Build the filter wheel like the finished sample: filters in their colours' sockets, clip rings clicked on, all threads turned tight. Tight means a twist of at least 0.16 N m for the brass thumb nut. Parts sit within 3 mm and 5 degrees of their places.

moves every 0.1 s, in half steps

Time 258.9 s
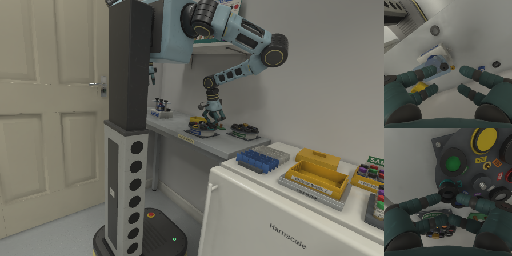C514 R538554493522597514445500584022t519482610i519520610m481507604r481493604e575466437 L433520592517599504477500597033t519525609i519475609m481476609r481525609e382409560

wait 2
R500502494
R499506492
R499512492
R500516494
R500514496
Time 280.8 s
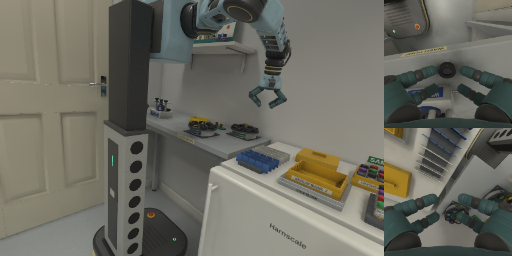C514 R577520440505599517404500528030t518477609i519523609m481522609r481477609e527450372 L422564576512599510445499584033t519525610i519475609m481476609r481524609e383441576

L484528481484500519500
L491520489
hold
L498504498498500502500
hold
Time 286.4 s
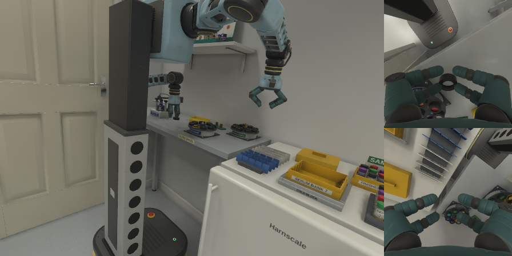C514 R577520440505599516404500528030t518477609i519523609m481522609r481477609e527450372 L484555511503600501481499598012t519514609i519486609m481481611r481519611e414508550

L611460407500520496500r500475477
L605464411500518496500r500475476
L596476418500516494500m500525476r500474476
L582490427500514494500
L567506440m500526476r500474475
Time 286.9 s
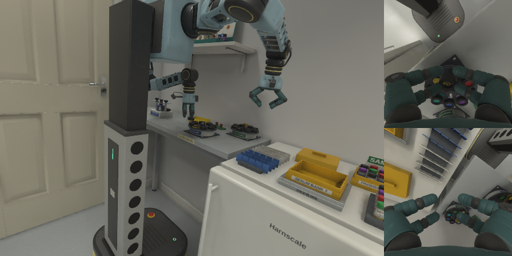C514 R577520440505599517404500528030t518477609i519523609m481522609r481477609e527450372 L503550494506600501492499600012t519514609i519486609m481481611r481519611e437513538

L547520456500506496500m500526475r500473475
L530528471
L515528485
L505522494498502498500
L500512498
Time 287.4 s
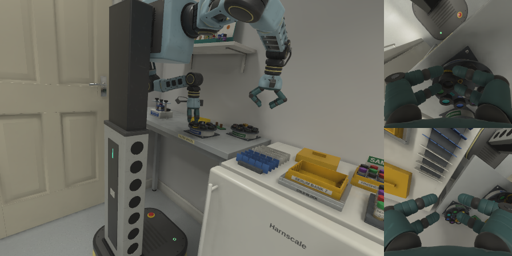C514 R577520440505599517404500528030t518477609i519523609m481522609r481477609e527450373 L508555489507600501494500600012t519514609i519486609m481481611r481519611e443512533

hold
hold
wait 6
L496500502
hold
hold
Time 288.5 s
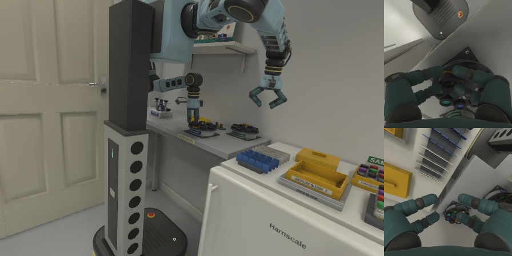C514 R577520440505599517404500528030t518477609i519523609m481522609r481477609e527450372 L508555489507600500494500600012t519514609i519486609m481481611r481519611e443512534

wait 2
L496502500
L496506500
L496512500
L498512500
L498512502
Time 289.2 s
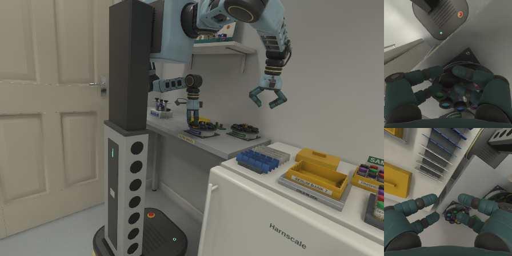C514 R577520440505599517404500528030t518477609i519523609m481522609r481477609e527450372 L508557489507600500494500600012t519514609i519486609m481481611r481519611e443512534

hold
hold
Lm500526475
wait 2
L498504500
L498508500
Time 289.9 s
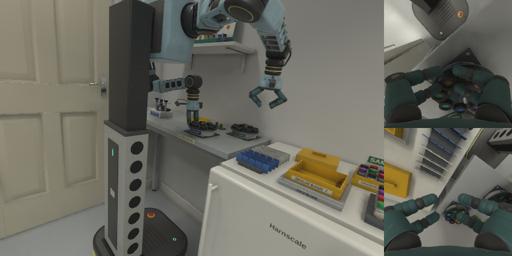C514 R577520440505599517404500528030t518477609i519523609m481522609r481477609e527450372 L508558489507600500494500600012t519514609i519486609m481481611r481519611e442512534

L498514500
L498520500
L498526502
L498532502
L498530502
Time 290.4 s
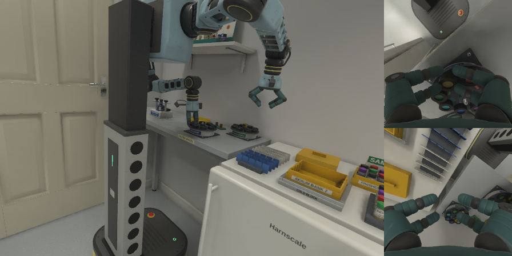C514 R576520440505598517404500528030t518477609i519523609m481522609r481477609e527450373 L508559489509600500494500600012t519514609i519486609m481481610r481519610e442512534

hold
L498518502
L498506502
L498500502
L498496502r500473478
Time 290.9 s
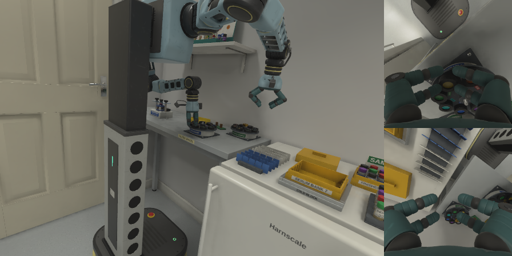C514 R577520439505599517404500528030t518477609i519523609m481522609r481477609e527450373 L508559489509600500494500600012t519514609i519486609m481481609r481519609e442513534

Lm500526477
hold
Lm500527477
hold
Lm500527476
Lr500474476
Lt500507500i500493500m500522478r500479478
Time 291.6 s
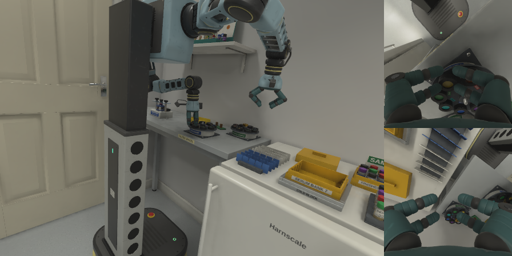C514 R577520440505599517404500528030t518477609i519523609m481522609r481477609e527450372 L508559489507600500494500600012t519514609i519486609m481481611r481518611e442512534

L498498500t500509500i500492500m500519479r500481479
L498494502m500519480r500482480
L497482512500498500500i500496500m500518481r500483481
L494468529500496500500t500501500m500517482r500483482
L491460561502492500500m500517483r500484483
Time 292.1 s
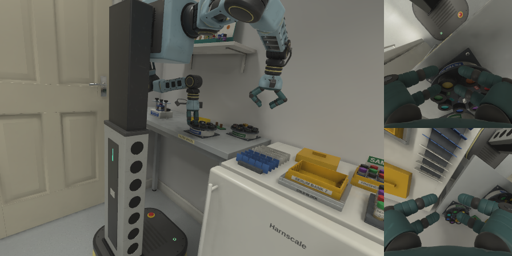C514 R577520439504599517404500528030t518477609i519523609m481522609r481477609e527450372 L508557490507600500494501600029t519523609i519478609m481480608r481518608e442512534

L488456597502488500500m500517484r500485484
L482462624500484500500m500497502r500507504e461494557
L477468640500482502500m500487507r500514508e449492564
L472474647500480502500m500485508r500515508
L466478651500480502500m500488506
